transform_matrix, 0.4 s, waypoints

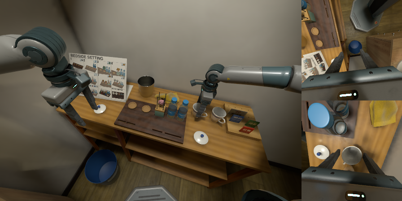R 572 -333 74, 0 0 -100, 93 -36 0, 94. L 420 217 278, 0 0 -100, -93 36 0, 68. Base. Camera 134 -6 658, 67 -5 -74, -7 -100 0
right matrix: 0.361 0.933 -0.002 0.572 0.933 -0.361 0.001 -0.333 0.000 -0.002 -1.000 0.074; gripper: 0.094
left matrix: -0.361 -0.933 -0.002 0.420 -0.933 0.361 -0.001 0.217 0.002 0.002 -1.000 0.278; gripper: 0.068
base: 0.000 0.000 0.000

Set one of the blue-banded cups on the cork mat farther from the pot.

right matrix: 0.360 0.933 -0.001 0.572 0.933 -0.360 0.001 -0.333 0.001 -0.001 -1.000 0.075; gripper: 0.068
left matrix: -0.361 -0.933 -0.002 0.420 -0.933 0.361 0.000 0.217 0.001 0.002 -1.000 0.278
